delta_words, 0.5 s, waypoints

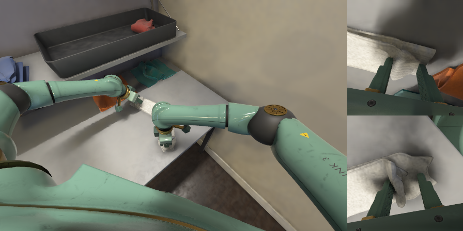R -35 548 247, 0 100 0, 9 0 -100, 40. L -212 544 499, 23 88 42, -88 0 48, 40. Base. Head 17 54. Camera 565, 0 81 58, 100 0 0

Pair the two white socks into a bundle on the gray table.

R up 18 near 1 tipaway 0 close 1 L up 13 close 1 B500500500
